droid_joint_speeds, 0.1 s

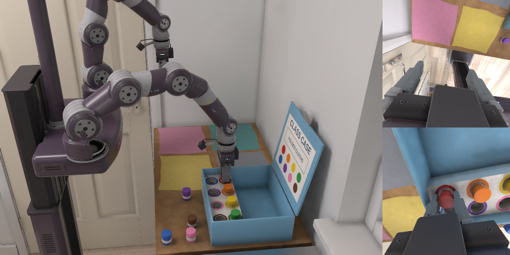R joints -17 59 17 68 0 35 17, 526 -50 103, 0 0 -100, 1 -100 0, 32. L joints 25 2 3 127 0 48 -25, 313 307 376, 0 0 -100, 0 -100 0, 94. Torso joints 878. Base. Camera 301 -1269 1009, 7 87 -49, 100 -9 -1

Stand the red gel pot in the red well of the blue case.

[0.00, 0.01, 0.00, 0.00, -0.01, 0.01, 0.00, 0.56, 0.00, 0.00, 0.00, 0.00, 0.00, 0.00, 0.00, 0.00, 0.000, 0.000, 0.000, 0.00]
